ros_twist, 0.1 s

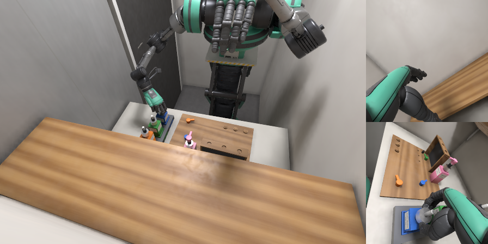R 391 -317 119, -1 0 -100, 55 83 -1, 29, tips 14 25 124, 24 69 125, 6 69 125, -10 41 62, -21 39 56. L 581 1 625, 50 0 -87, -87 0 -50, 96, tips 15 12 123, 21 -106 124, 4 -106 125, -13 -107 122, -28 -104 102. Base. Camera 980 46 855, -57 -23 -78, -28 96 -8

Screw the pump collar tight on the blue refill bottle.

right_twist: {linear: {x: -0.007, y: 0.006, z: 0.006}, angular: {x: 0.00, y: 0.02, z: -2.10}}
right_gripper: {position: 0.014}
right_thumb: {thumb_x: 0.000, thumb_y: 0.000, thumb_z: 0.000}
right_index: {index_x: 0.000, index_y: 0.000, index_z: 0.000}
right_middle: {middle_x: 0.000, middle_y: 0.000, middle_z: 0.000}
right_ring: {ring_x: 0.000, ring_y: -0.001, ring_z: -0.016}
right_little: {little_x: 0.000, little_y: 0.000, little_z: 0.000}
left_twist: {linear: {x: 0.000, y: 0.000, z: 0.000}, angular: {x: 0.00, y: 0.00, z: 0.00}}
left_gripper: {position: 0.096}
left_thumb: {thumb_x: 0.000, thumb_y: 0.000, thumb_z: 0.000}
left_index: {index_x: 0.000, index_y: 0.000, index_z: 0.000}
left_middle: {middle_x: 0.000, middle_y: 0.000, middle_z: 0.000}
left_ring: {ring_x: 0.000, ring_y: 0.000, ring_z: 0.000}
left_little: {little_x: 0.000, little_y: 0.000, little_z: 0.000}
cmd_vel: {linear: {x: 0.000, y: 0.000}, angular: {z: 0.00}}
